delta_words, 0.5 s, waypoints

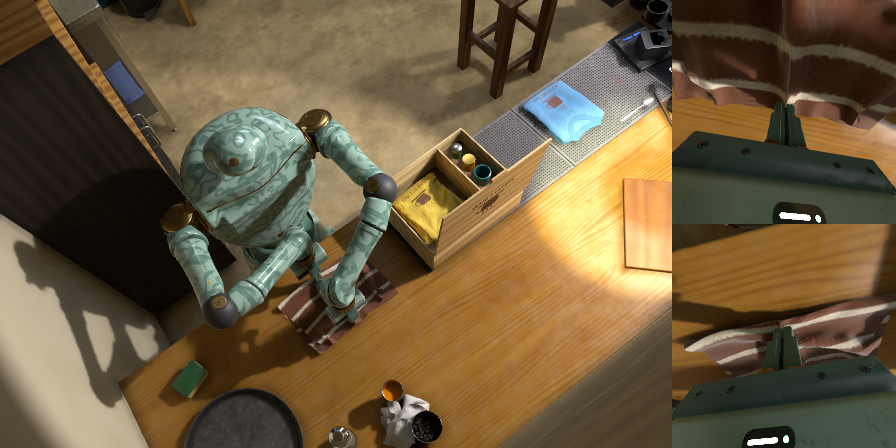R -302 1614 617, 10 99 -12, 80 -1 60, 2. L -195 1616 480, 5 100 -6, 80 0 60, 2. Base. Camera 1650, -13 89 44, 99 15 0

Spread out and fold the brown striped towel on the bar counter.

R left 5 down 18 away 7 tipaway 2 tipleft 2 open 2 L left 3 down 18 away 4 tipaway 1 tipleft 1 close 2 B500500500
